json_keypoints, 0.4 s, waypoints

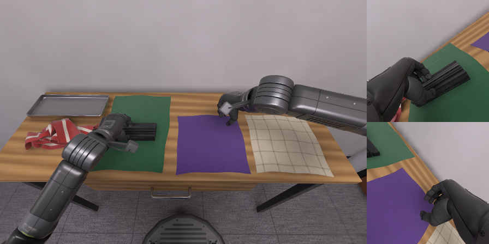R 448 -148 933, 0 1 -100, 94 33 0, 27, tips 15 25 124, 21 68 125, 4 68 125, -13 68 121, -28 71 109. L 430 206 881, 34 -4 -94, -94 2 -34, 26, tips 15 -26 124, 21 -68 126, 4 -67 125, -13 -68 121, -28 -70 109. Base. Head 0 50. Camera 87 0 1377, 61 0 -79, 0 -100 0
{"right": {"points": [447.7, -148.3, 1052.9, 425.6, -155.5, 932.8, 470.4, -139.8, 933.0], "thumb": [15.0, 25.4, 124.0], "index": [21.1, 67.7, 125.3], "middle": [4.0, 67.9, 124.9], "ring": [-12.8, 68.4, 121.4], "little": [-27.6, 71.0, 109.4]}, "left": {"points": [389.9, 210.4, 993.8, 408.5, 206.1, 873.0, 452.1, 205.1, 888.7], "thumb": [14.7, -26.1, 124.0], "index": [20.9, -67.5, 125.6], "middle": [3.5, -67.5, 125.0], "ring": [-12.9, -67.8, 121.2], "little": [-27.8, -70.4, 109.3]}, "base": [0.0, 0.0, 0.000], "head": [0.000, 0.872]}

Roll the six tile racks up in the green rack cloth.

{"right": {"points": [448.5, -148.6, 1052.8, 426.5, -155.9, 932.7, 471.1, -140.2, 932.9], "thumb": [15.2, 25.9, 124.1], "index": [21.0, 67.1, 125.4], "middle": [4.0, 67.6, 124.9], "ring": [-12.7, 68.3, 121.4], "little": [-27.6, 70.9, 109.4]}, "left": {"points": [449.6, 153.4, 1066.4, 424.3, 148.9, 947.0, 469.0, 136.6, 946.9], "thumb": [14.6, -26.2, 124.0], "index": [20.9, -67.6, 125.6], "middle": [3.5, -67.5, 124.9], "ring": [-12.9, -67.1, 121.2], "little": [-27.7, -70.1, 109.3]}, "base": [-0.2, -0.1, 0.000]}
